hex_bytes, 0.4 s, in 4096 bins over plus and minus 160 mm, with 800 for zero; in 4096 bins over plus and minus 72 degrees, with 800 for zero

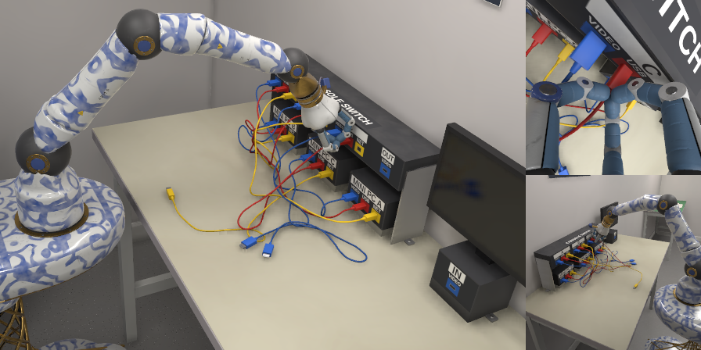R 232 737 1322, 53 83 17, 61 -23 -76, 2, tips 0 -13 133, 7 2 131, -6 2 134. Base. Camera 909, 4 53 84, 100 -7 0

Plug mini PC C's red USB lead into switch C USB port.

7547DB6C2800800800DBB8007A882086B84382A75D85D82C800800800
